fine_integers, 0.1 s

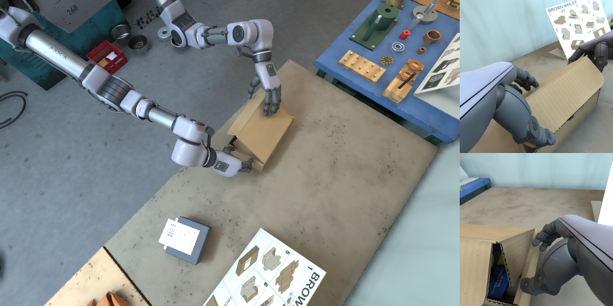R 717 -76 87, -1 63 -78, 100 -7 -7, 60, tips 15 9 124, 24 85 125, 5 84 125, -11 40 66, -27 37 60. L 668 107 149, 0 -41 -91, -94 31 -14, 88, tips 15 0 124, 25 -100 126, 5 -106 125, -16 -107 122, -38 -93 108. Base. Camera 866 -289 802, -24 26 -93, 81 58 -5
71743,-7638,8652,-18960,-17339,-5960,6019,1488,930,12422,2393,8469,12522,500,8428,12514,-1131,4022,6633,-2700,3740,5974,66775,10732,14949,16391,-23407,5005,8793,1512,14,12421,2535,-9981,12561,500,-10577,12518,-1613,-10657,12201,-3770,-9277,10766,0,0,0

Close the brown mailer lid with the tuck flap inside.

71632,-7539,8402,-18979,-17348,-5985,5898,1377,1034,12419,2386,8490,12522,500,8354,12534,-1143,4021,6643,-2718,3727,5912,66989,10653,14713,16460,-23771,5446,7900,1512,-604,12521,2483,-9309,12612,500,-10466,12520,-1630,-10636,12207,-3791,-9477,10726,0,-8,-3
